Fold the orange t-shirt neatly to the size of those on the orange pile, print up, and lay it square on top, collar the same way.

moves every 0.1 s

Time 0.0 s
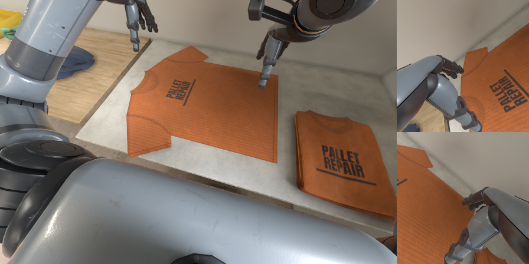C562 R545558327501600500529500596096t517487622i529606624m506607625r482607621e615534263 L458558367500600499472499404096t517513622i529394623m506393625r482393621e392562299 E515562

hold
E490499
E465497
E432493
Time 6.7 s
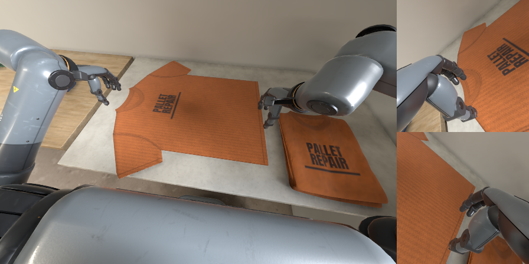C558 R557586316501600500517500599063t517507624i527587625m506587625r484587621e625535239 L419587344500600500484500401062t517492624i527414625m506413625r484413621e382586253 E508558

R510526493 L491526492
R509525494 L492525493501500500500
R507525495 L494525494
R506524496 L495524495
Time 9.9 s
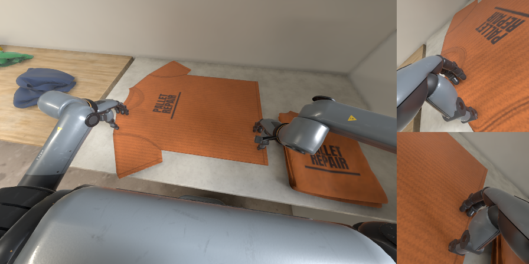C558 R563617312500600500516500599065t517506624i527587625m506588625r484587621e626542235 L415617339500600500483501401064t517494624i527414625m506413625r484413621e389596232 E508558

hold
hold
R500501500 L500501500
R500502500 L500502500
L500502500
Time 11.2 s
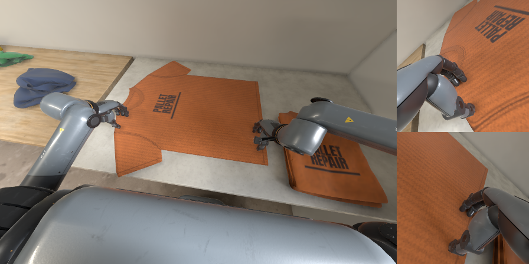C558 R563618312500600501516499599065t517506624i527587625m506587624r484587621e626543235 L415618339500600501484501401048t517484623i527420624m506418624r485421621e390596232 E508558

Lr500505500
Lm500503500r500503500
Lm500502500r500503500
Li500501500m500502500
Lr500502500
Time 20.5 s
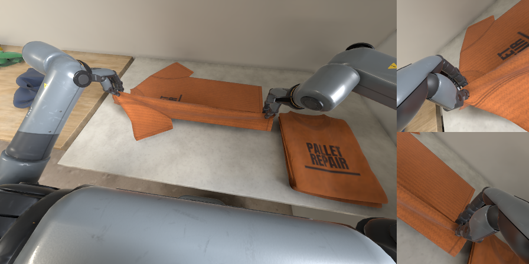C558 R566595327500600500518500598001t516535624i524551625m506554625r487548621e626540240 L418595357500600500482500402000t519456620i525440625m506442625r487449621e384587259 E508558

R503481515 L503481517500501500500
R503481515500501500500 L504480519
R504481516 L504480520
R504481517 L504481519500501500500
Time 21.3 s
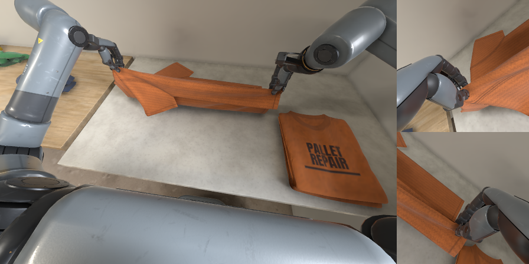C558 R569578341500600500520500598001t516535624i524551625m506554625r487548621e623541251 L421579373500600500480500402000t519456620i525440625m506442625r487449621e386576280 E508558

R504483518 L503482520
R504483518 L504482520
R503483517 L505483520500501500500
R503484516501501500500 L504483519
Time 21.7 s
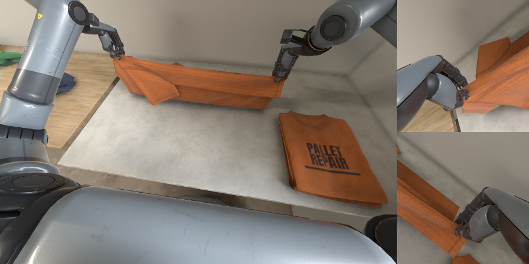C558 R571570350500600500520501598001t516535624i524551625m506554625r487548621e621541257 L423570383500600500479500402000t519456620i525440625m506442625r487449621e390570289 E508558

R504485516 L504485518
R503486515 L504486517
R503486514 L503486516
R503488513 L503488515
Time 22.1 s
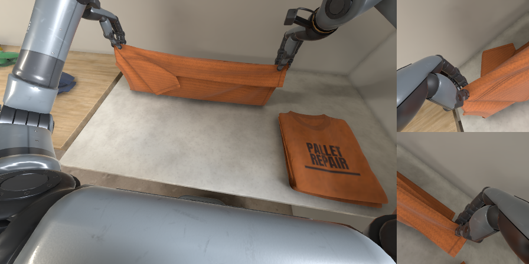C558 R573564356500600500521500598001t516535624i524551625m506554626r487548621e619541263 L425564390500600499479499402000t519456620i525440625m506442625r487449621e394565297 E508558

R502489512 L503488513501501500500
R502491511 L503490512
R502492510 L502491511
R502493508 L502493509
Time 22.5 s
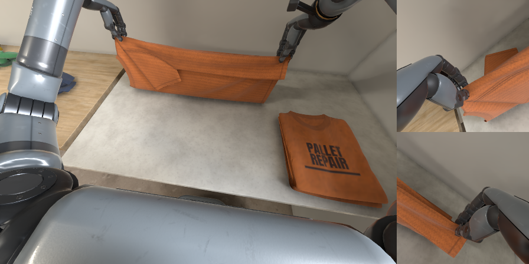C558 R574560361500600500521500598001t516535624i524551625m506554626r487548621e617540267 L426560396500600500478500402000t519456620i525440625m506442625r487449621e398561302 E508558

R502494507 L502494507
L501496503
L500498501
R500499499
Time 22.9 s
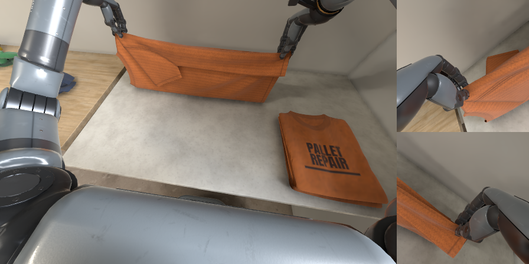C558 R574559363500600500521500598001t516535624i524551625m506554626r487548621e616540268 L427558398500600500478500402000t519456620i525440625m506442625r487449621e400560303 E508558

hold
hold
hold
hold
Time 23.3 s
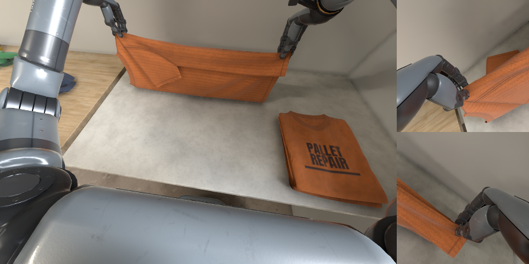C558 R574559363500600500521500598001t516535624i524551625m506554626r487548621e616540268 L427558398500600500478500402000t519456620i525440625m506442625r487449621e400560303 E508558

hold
hold
hold
hold
hold
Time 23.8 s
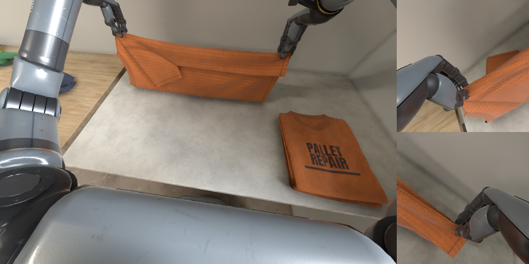C558 R574559363500600500521500598001t516535624i524551625m506554626r487548621e616540268 L427558398500600500478500402000t519456620i525440625m506442625r487449621e400560303 E508558

R500502498 L499502497
R499504496 L499504495
R499505494 L498506494
R499506493 L498506493501500499500
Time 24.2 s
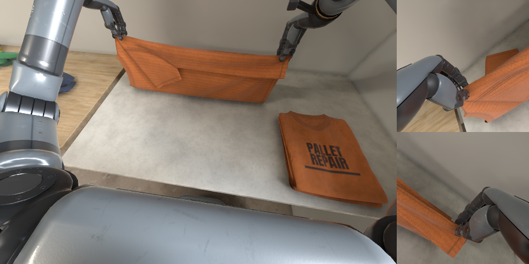C558 R574561361500600500521500598001t516535624i524551625m506554626r487548621e616540267 L426560396500600501478501402000t519456620i525440625m506442625r487449621e398561302 E508558

R499507492 L498507492
R498508491 L499507491
R498509490 L498509491
R498510490501501500500 L498510490501500500500
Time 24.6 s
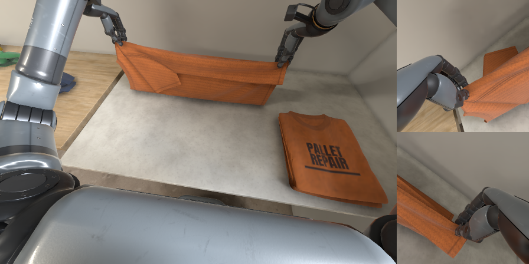C558 R573564357500600501521499598001t516535624i524551625m506554626r487548621e618541264 L426564393501600501478502402000t519456620i525440625m506442625r487449621e395565298 E508558

R499511490 L498511489
R498511489 L497512489501500500500
R498511488 L497512488501500500500
R498513487500500499500 L497513487501500500500
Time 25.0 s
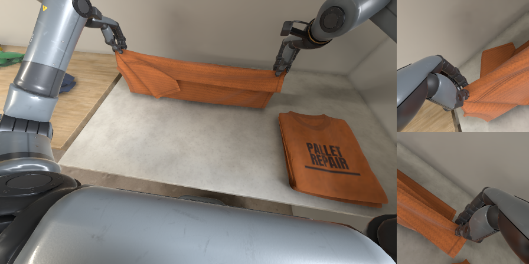C558 R572569353500600502522498598001t516535624i524551625m506554626r487548621e620541260 L425569388501600503478503402000t519456620i525440625m506442625r487449621e392569292 E508558

R497513487 L497513487
R497514486501500500500 L497513487501500500500
R497514486 L497514486501500500500
R498515485 L497515485501500499500
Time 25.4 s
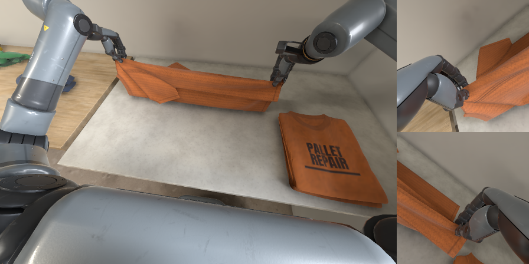C558 R571576347501600503522497598001t516535624i524551625m506554626r487548621e622542255 L423575382501600505478505403000t519456620i525440625m506442625r487449621e388574285 E508558

R497515485501500500500 L497515485501500499500
R497516485 L496517485501500500500
R497516485 L496516485501500500500e493509478
R497516484 L497516484501500500500
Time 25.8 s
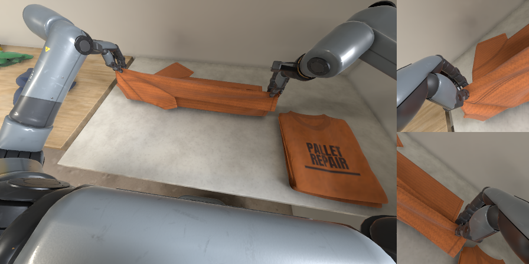C558 R569583341501600504522496597001t516535624i524551625m506554626r487548621e624542249 L422582375502600507478507403000t519456620i525440625m506442625r487449621e386579276 E508558

R497516484501499500500 L497517484501500500500
R498517484 L497517484501500500500
R497516484 L497517484502500499500
R497516484 L497517484502500499500
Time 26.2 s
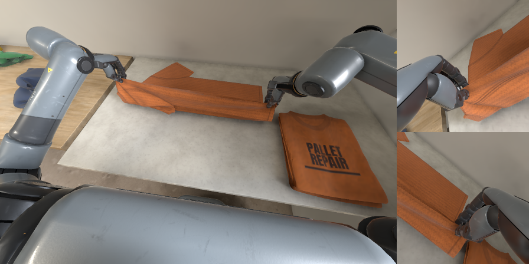C558 R568590334501600505521495598001t516535624i524551625m506554626r487548621e625541244 L420590369502599510479510403000t519456620i525440625m506442625r487449621e384584267 E508558

R497517484 L496518484502500500500
R497517485 L496517485503500500500
R497517485 L497517485
R497516485 L497516485502500500500
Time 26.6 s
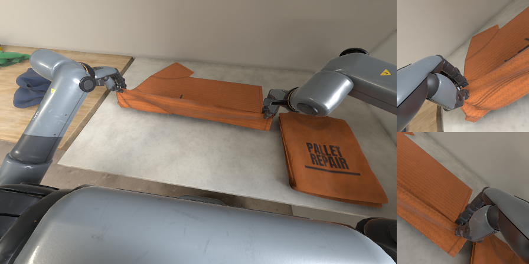C558 R566597327501600505521495598001t516535624i524551625m506554626r487548621e626540240 L419597362503599513479513403000t519455620i525440625m506442625r487449621e385589256 E508558

R497516485 L497517485502500500500
R498515485 L497516486503500499500
R498515486 L497515486
R497514487 L497515486502500500500
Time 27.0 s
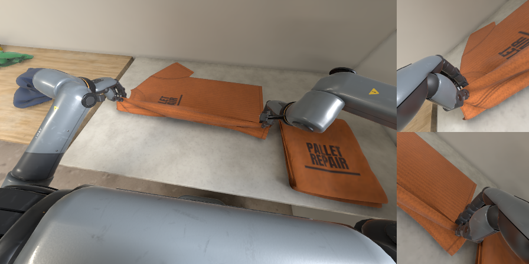C558 R565604321501600505521495598001t516535624i524551625m506554626r487548621e626540237 L417604356504599517479517404000t519455620i525440625m506442625r487449621e386593246 E508558

R497513487 L498514487502500500500
R498513487 L498514487502500500500
R498512487 L498512487502500500500
R498511488 L497511488502500499500
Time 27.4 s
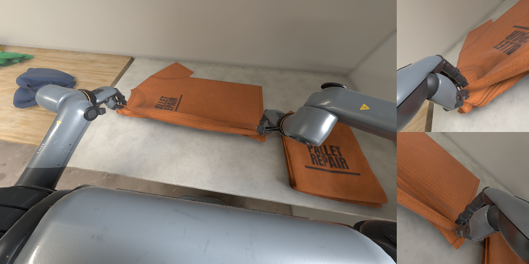C558 R564609316501600505521495598001t516535624i524551625m506554626r487548621e626540235 L416609351504598520479520404000t519455620i525440625m506442625r487449621e389596237 E508558

R498510489 L498511489502500499500
R498509490 L498510489502500500500
R498508490499501500500 L498509490502500500500
R498508490 L497508490502500500500
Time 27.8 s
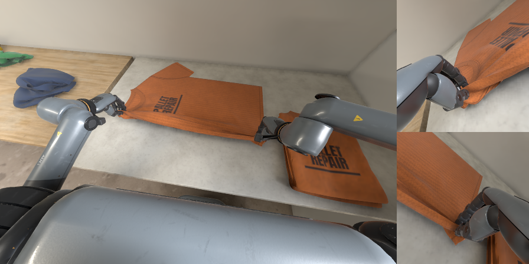C558 R562613311501600504522496597001t516535624i524551625m506554626r487548621e626540234 L415613346505597523479524405000t519455620i525440625m506442625r487449621e391597229 E508558

R498507491 L498507491
R498506492 L498506492501500499500
R498505494499499500500e501513495 L498505493
R499504495e502523490 L499505494501500500500
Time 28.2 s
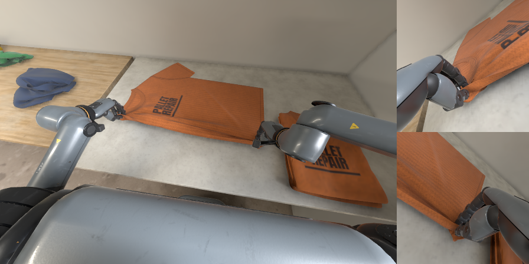C558 R561616308501600503521497598001t516535624i524551625m506554626r487548621e627543233 L414616343506597524479525405000t519455620i525440625m506442625r487449621e394597223 E508558

R501503496500500500500e502519491
R502501498500501500500 L500501499
hold
hold
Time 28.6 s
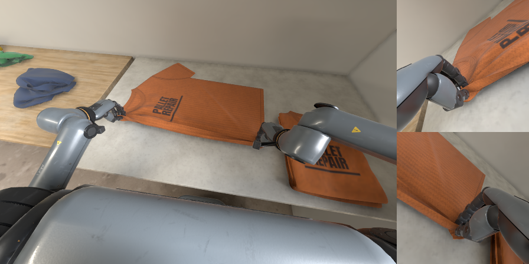C558 R562616308501600503522497598001t516535624i524551625m506554626r487548621e627547230 L414617342506597525479526406000t519455620i525440625m506442625r487449621e394598222 E508558

hold
R500501500
hold
hold
hold
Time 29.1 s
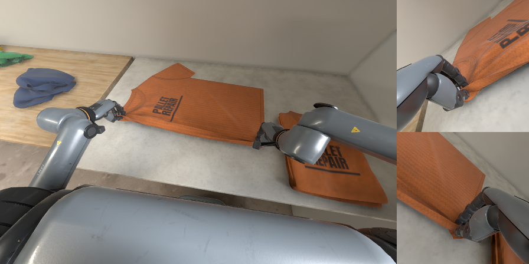C558 R562616308501600503522497598001t516535624i524551625m506554625r487548621e627547230 L414616342506597525479525406000t519455620i525440625m506442625r487449621e394597222 E508558

Rt506535483i499482491m500492495r500505501 Lt502480490i498519492m500508496r500495501
Rt502508496i501506500m500511499r498521502 Lt499505501i500498499m500491500r498481502
Rt501480500i503529501m500526501r497533502 L500499500t498531504i502479500m500479500r497470501
R500500500t501469500i503532500m500529500r497531499 Lt498538503i502474499m500475499r497471499
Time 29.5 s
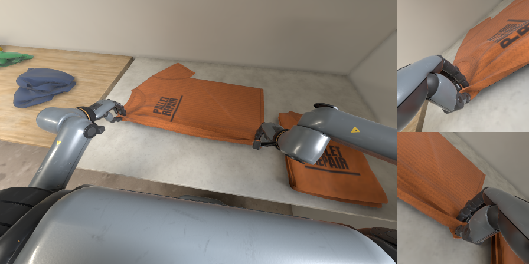C558 R562616308501600503522497598023t517529624i525567626m506570626r485573624e627547230 L414616342505597525479526406025t518470623i526430625m506428625r485426623e394597222 E508558

Rt501465499i503528498m500523499r498518498 Lt499535501i502476499m500480499
R500499500t500483499i501514498r499509497 L500499499t500516499i501490499
Rt500496499i500505499m500504499 L500499499499500500500t500505500
R500499500t500502500i500501500 L500499499
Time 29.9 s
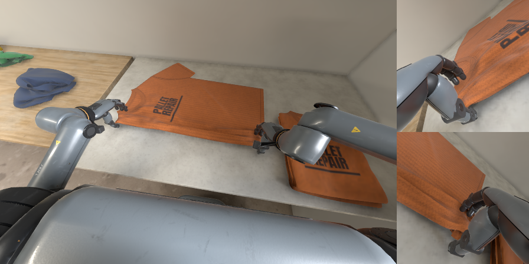C558 R562616308501600503522497598065t517506623i527587624m506587624r484586621e627547230 L414616342505597524479525405064t517494623i527414624m506414624r484414621e394597222 E508558

Rr500501500e501505498 L500498500t500499500
R500499500 L500498500t500499500
L500498500
R500499500 L500498500499500500500
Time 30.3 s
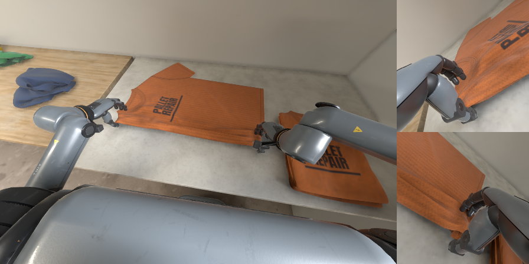C558 R562615308501600503522497598063t517507623i527587624m506587624r484587621e627548230 L414615342505597524479525405063t517493623i527414624m506413624r484414621e393597222 E508558

R500498500 L500498500
R500496500499500500500 L500496500498500501500
R500493500498500500500 L500493499496500501500
R501491500498500500500 L500491500496500501500
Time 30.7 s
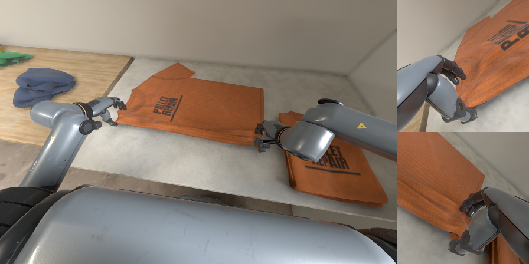C558 R562613307501600501522499598063t517507623i527587624m506587624r484587621e627547230 L414613342504598520479520404063t517493623i527414624m506413624r484414621e391596224 E508558

R501490500498500500500 L499491500496500501500
R500493500 L499493500
hold
hold
hold
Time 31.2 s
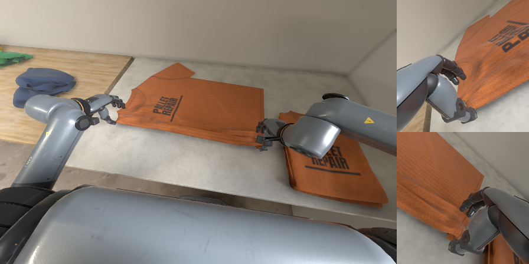C558 R562611307500600500522500598063t517507623i527587624m506587624r484587621e627545230 L414610342503598517479517404063t517493623i527414624m506413624r484414621e389594227 E508558

R501494502 L500494502499500500500
R502487504 L500487504498501500500
R502481506 L500481506497501500500
R502479507500501500500 L500478507496501501500
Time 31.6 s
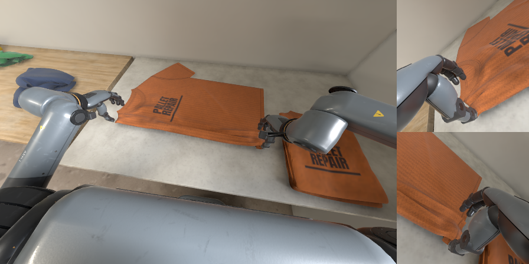C558 R563606309500600500522500598063t517507623i527587624m506587624r484587621e627542230 L414606343503599514478515404063t517493623i527414624m506413624r484414621e387592231 E508558

R504479510 L500478510495501501500
R505480513500501500500 L501480514495501501500
R506483516 L502483517496501501500
R506487520 L503487520
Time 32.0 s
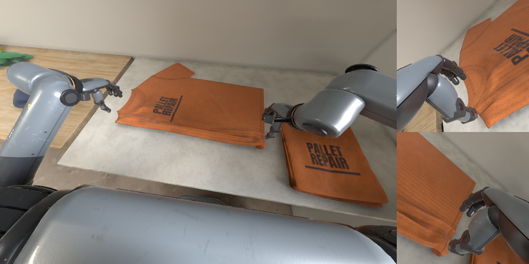C558 R565597314500600500523500597063t517507623i527587624m506587624r484587621e626541231 L414597349502600508476508403063t517493623i527414624m506413624r484414621e382587243 E508558

R507489523 L504489524498500500500
R508490526500501500500 L504490528498500500500
R509492530 L504491531498500500500
R509493532 L505492533498501501500
